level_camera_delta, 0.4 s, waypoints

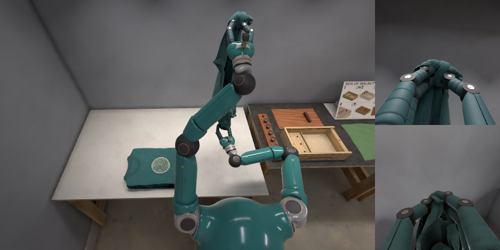R 198 888 758, -26 -18 95, -97 0 -26, 0, tips 0 -8 145, 12 2 146, -12 5 147. L 176 279 708, -1 -43 90, 100 0 0, 0, tips 0 9 145, 12 -6 148, -12 -4 147. Base. Camera 1201, 0 76 65, 100 1 0

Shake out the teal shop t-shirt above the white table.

R505498501500500499500t500532478i500475485m500472484 L496501500500500500501t500468479i500529483m500527484
